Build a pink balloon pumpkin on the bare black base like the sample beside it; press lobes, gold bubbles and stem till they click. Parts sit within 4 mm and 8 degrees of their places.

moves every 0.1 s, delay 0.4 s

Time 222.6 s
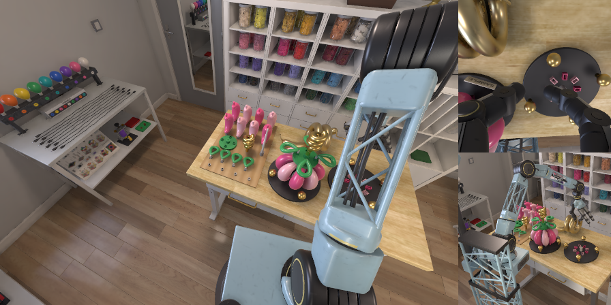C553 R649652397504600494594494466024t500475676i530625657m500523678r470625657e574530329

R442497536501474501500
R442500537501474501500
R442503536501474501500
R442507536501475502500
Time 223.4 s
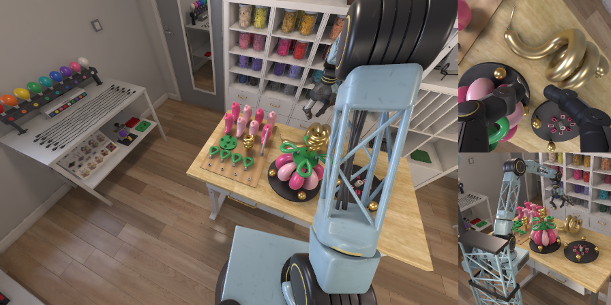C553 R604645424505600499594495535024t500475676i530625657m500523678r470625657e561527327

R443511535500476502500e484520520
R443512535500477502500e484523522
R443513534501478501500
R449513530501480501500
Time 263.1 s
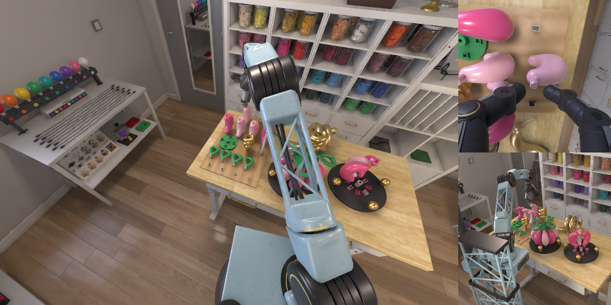C553 R525658468501600501538499593023t500476676i530624657m500522678r470625657e528562354

R500506499
R500512499t500501500m500498500
R500515499t500505500m500495500
R500513500
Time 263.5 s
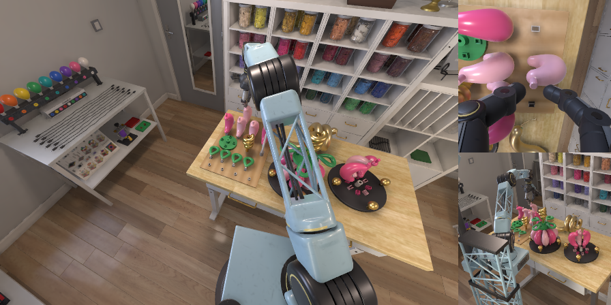C553 R525659467500600501538498593023t500476676i530624657m500522678r470625657e528562354

R500508499501501500500t500505500m500495500
Rt500505500m500495500
Rt500505500m500495500
Rt500505500m500495500
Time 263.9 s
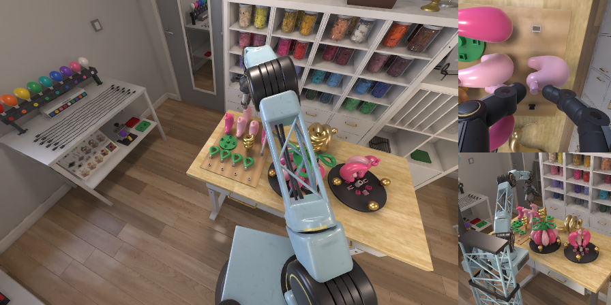C553 R525664467500600501538499593017t500479676i530624657m500519678r470625657e528564355

Rt500503499m500494498
Rt500509496i500495505m500484493r500494505
Rt500516492i500493506m500474486r500493506
Rt500518491i500493506m500472485r500493506
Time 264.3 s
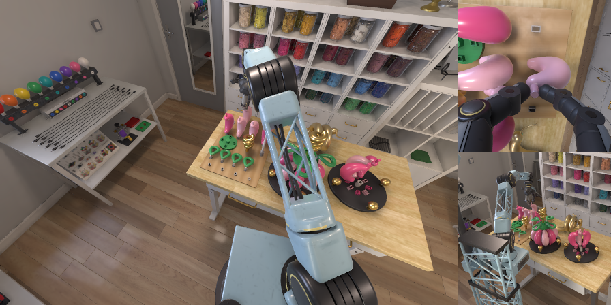C553 R525665467500600502538498592010t500483676i530624657m500515679r470625657e527563354

Rt500518492i500492506m500472486r500492506
Ri500492506r500492506
R501499500i500492506r500492506
R501494500i500492505r500492505
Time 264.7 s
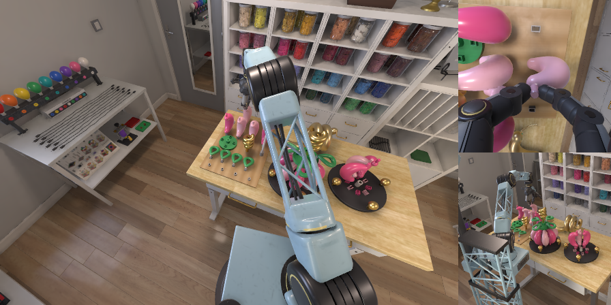C553 R525665467501600502538498592006t500484675i530619662m500513677r470619662e527563354

R501489500i500492505r500492505
R502484499500501500500i500493504r500492505
R507481497500504500500i500492504r500492505
R517475493500512500500
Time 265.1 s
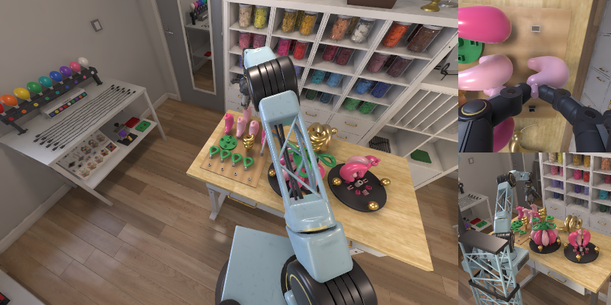C553 R526665467501600502538498592006t500484675i530611668m500513677r470611668e527563354

R528469488500519500500i500494503r500497502
R539463483500526500500i500494503r500499500
R545461480500531500500
R549460477500533499500
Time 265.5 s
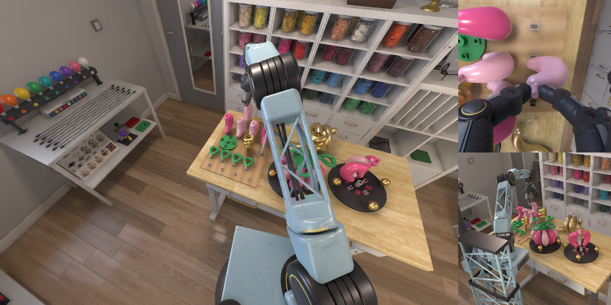C553 R528658466501600502542498591006t500484675i530602673m500513677r470602674e528561353

R549460476500534499500r500498501e505475480
R548461474500534499500
R547463472499534499500r500497501
R548465468499534499500
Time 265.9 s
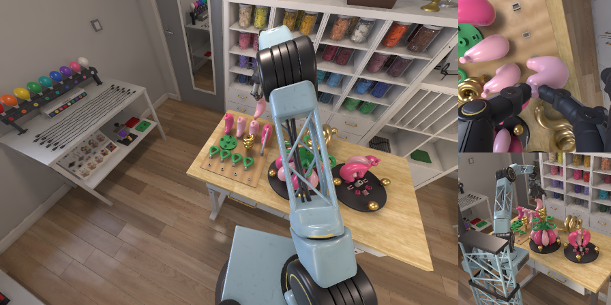C553 R544643459501600502574497567006t500484675i530596676m500513677r470599675e531550346

R548467464499534499500
R546471460500533499500r500498501
R544475456499533499500
R543480452499533499500e501480475
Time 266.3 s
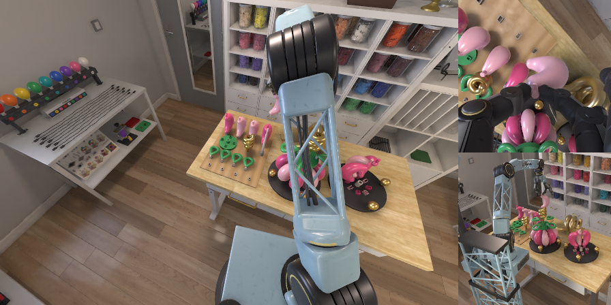C553 R564627448503600501597497524006t500484675i530595676m500513677r470597676e534539338

R543484451499533499500
R543488450499533499500
R544491450498533499500
R544495449498533499500
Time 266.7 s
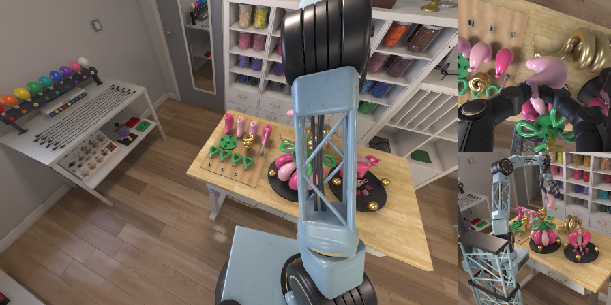C553 R583615431504600500597496476006t500484675i530595676m500513677r470595676e537529327

R543498449498534499500
R541502447499534499500
R540506446499534499500e501492488
R537512445499533500500e500495491
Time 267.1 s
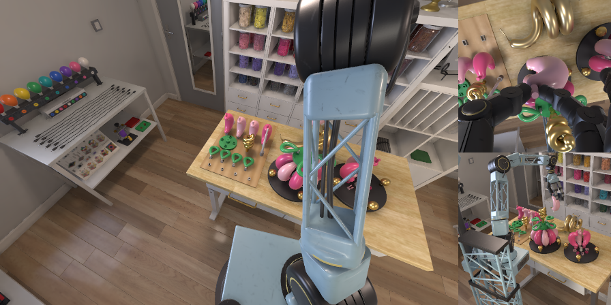C553 R601610411504600497575496434006t500485675i530595676m500513677r470594677e539521317

R534515445498533500500e501496492
R532519444498533500500e502497495
R530522444498533499500
R529528447498534499500
